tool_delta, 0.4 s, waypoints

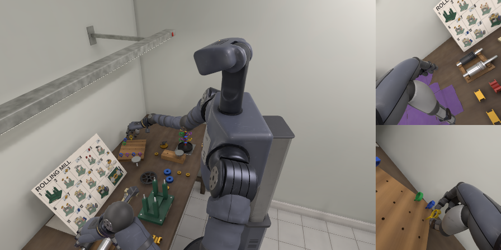R -390 913 1240, -35 93 11, -94 -35 -5, 9, tips 15 29 124, 16 63 125, 6 44 69, -10 40 61, -21 39 55. L -266 693 382, 0 100 0, 96 0 -30, 96, tips 15 12 123, 21 -106 124, 4 -106 125, -13 -107 122, -28 -104 102. Base. Camera 981, 0 55 84, 100 -1 0

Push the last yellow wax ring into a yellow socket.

R484470449502507506491t501505499i500496499m500501496r500502497l500502498 L500500500 B500500500
